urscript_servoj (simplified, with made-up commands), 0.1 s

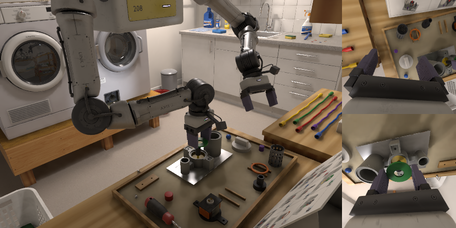R joints 16 16 -63 106 21 -98 -115, 300 -15 121, 1 0 -100, 0 -100 0, 57. L joints 17 58 -61 123 15 -51 -132, 388 231 192, 54 -25 -80, -42 -91 0, 94. Torso joints 747. Base. Camera 761 -579 570, -65 62 -43, 70 71 -4
right: servoj([0.2725, 0.2706, -1.1002, 1.8478, 0.3649, -1.7149, -2.0042])
right: rq_move(102)
left: servoj([0.3025, 1.0118, -1.0677, 2.1499, 0.2574, -0.8838, -2.3111])
left: rq_move(0)
set_torso([0.747])
set_base([0.000, 0.000, 0.0000])

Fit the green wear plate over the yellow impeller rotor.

right: servoj([0.2537, 0.2659, -1.1118, 1.8225, 0.3447, -1.6877, -2.0038])
right: rq_move(109)
left: servoj([0.3013, 1.0112, -1.0678, 2.1490, 0.2555, -0.8832, -2.3105])
set_base([0.000, 0.000, 0.0004])
